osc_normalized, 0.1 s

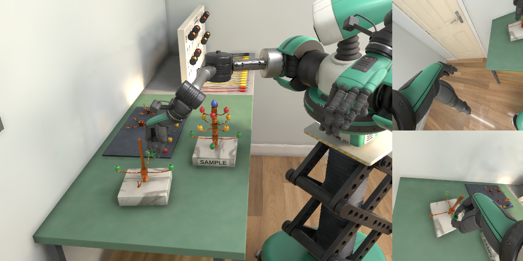R 665 -157 990, 24 6 -97, 25 -97 0, 5, tips 15 32 124, 16 59 126, 6 45 63, -11 42 56, -22 42 51. L 401 269 1187, 0 0 -100, -100 0 0, 96, tips 15 12 123, 21 -106 124, 4 -106 125, -13 -107 122, -28 -104 102. Base. Camera 996 698 1537, -43 -77 -47, -86 51 -6

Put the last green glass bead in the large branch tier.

[0.079, 0.020, -0.054, -0.002, 0.001, -0.025, 1.00, 0.000, 0.000, 0.000, 0.000, 0.000, 0.000, 0.000, 0.000, 0.000, 0.000, 0.000, 0.000, 0.000, 0.000, 0.000, 0.000, 0.000, 0.000, 0.000, 0.000, 0.000, -1.00, 0.000, 0.000, 0.000, 0.000, 0.000, 0.000, 0.000, 0.000, 0.000, 0.000, 0.000, 0.000, 0.000, 0.000, 0.000, 0.000, 0.000, 0.000]
